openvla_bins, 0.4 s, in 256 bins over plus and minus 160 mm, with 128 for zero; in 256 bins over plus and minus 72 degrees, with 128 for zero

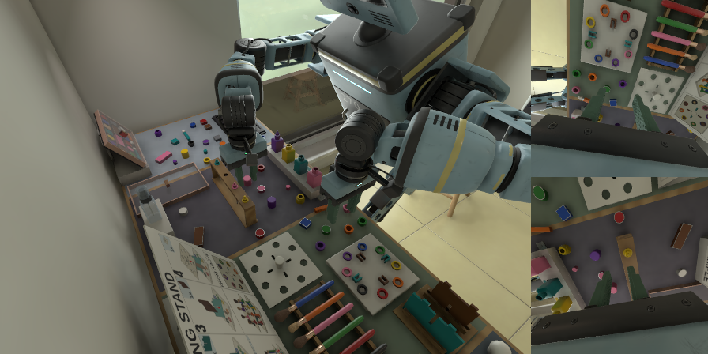R -50 5 770, 4 73 69, -86 38 -35, 29. L 172 79 631, 3 73 68, -85 38 -36, 48. Base. Camera 666, -3 -73 -68

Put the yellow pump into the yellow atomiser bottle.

122 148 123 128 128 128 67 128 128 128 128 128 128 112 128 128 128
